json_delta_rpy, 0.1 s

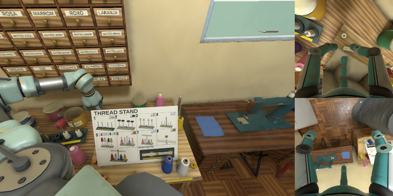R 336 -337 1405, 0 0 -100, 0 100 0, 142, tips 0 -82 147, 71 41 147, -71 41 147. L 343 572 1024, 15 15 -98, 95 24 18, 37, tips 0 27 146, 23 -13 146, -23 -13 147. Base. Camera 94 49 1536, 63 43 -65, 57 -82 0

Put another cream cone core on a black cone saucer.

{"right": {"position": {"x": -0.4, "y": -0.1, "z": 0.1}}, "left": {"position": {"x": 2.1, "y": 2.1, "z": -15.7}}}
